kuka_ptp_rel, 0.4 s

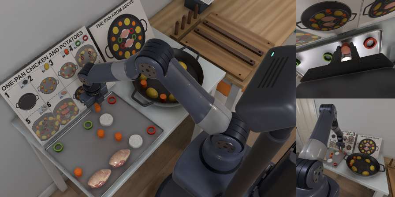R joints -16 56 69 0 55 15, 585 151 891, 0 1 -100, 1 -100 -1, 28. Torso joints 548. Base. Camera -67 578 2072, 36 -43 -83, -75 -66 1

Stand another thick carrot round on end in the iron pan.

PTP_REL {A1 -0.03, A2 -3.89, A3 -0.96, A4 -0.14, A5 5.07, A6 0.13}
GRIP(25.4)
